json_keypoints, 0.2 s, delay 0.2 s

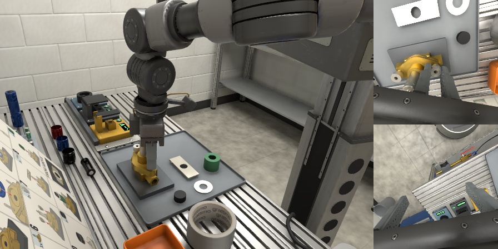R 412 -330 1129, 0 0 -100, 0 100 0, 110. L 560 131 941, -1 0 -100, 14 99 0, 19. Base. Camera 656 652 1325, -28 -83 -48, -96 29 6
{"right": {"points": [412.1, -329.9, 1249.1, 412.0, -394.9, 1129.1, 412.1, -264.9, 1129.1]}, "left": {"points": [560.5, 131.1, 1060.6, 562.5, 150.2, 940.6, 557.3, 112.0, 940.6]}, "base": [0.0, 0.0, 0.000]}

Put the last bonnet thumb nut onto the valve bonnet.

{"right": {"points": [412.1, -329.9, 1249.2, 412.0, -394.9, 1129.2, 412.1, -264.9, 1129.2]}, "left": {"points": [559.8, 131.6, 1060.5, 568.4, 136.6, 940.5, 550.7, 127.4, 940.5]}, "base": [0.2, 0.0, 0.000]}
